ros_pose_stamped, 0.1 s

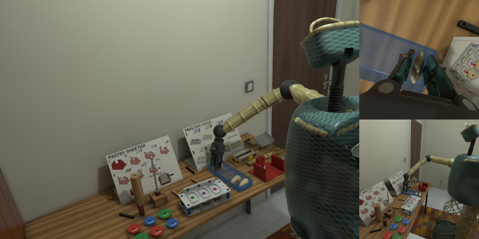R 789 30 51, -3 23 -97, 100 9 -1, 32. Base. Camera -507 886 1046, 83 -40 -39, -48 -87 -11
pose: {position: {x: 0.7892, y: 0.0297, z: 0.0506}, orientation: {x: -0.671, y: -0.732, z: -0.076, w: 0.092}}
gripper: {position: 0.0319}
base: {forward: 0.0000, left: 0.0000, turn_left: 0.000}

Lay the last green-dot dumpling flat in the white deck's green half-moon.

pose: {position: {x: 0.7891, y: 0.0294, z: 0.0513}, orientation: {x: -0.670, y: -0.733, z: -0.080, w: 0.087}}
gripper: {position: 0.0209}
base: {forward: 0.0001, left: 0.0000, turn_left: 0.000}
